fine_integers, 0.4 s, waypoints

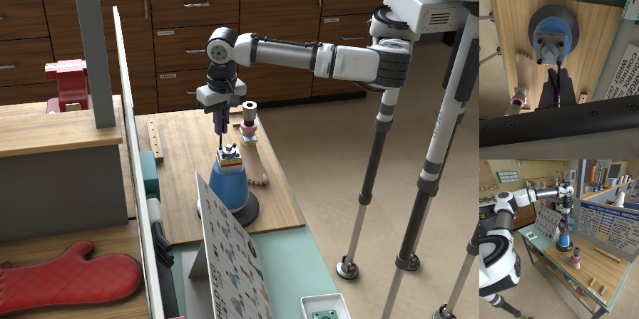R 755 170 1068, 1 -1 -100, 94 33 1, 4. Base. Camera 988 1281 1865, -19 -76 -62, -97 23 3
75541,16997,106829,18135,25515,-7,436,0,0,0

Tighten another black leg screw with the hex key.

75576,17000,106030,16487,26610,-7,18,-4,-6,0
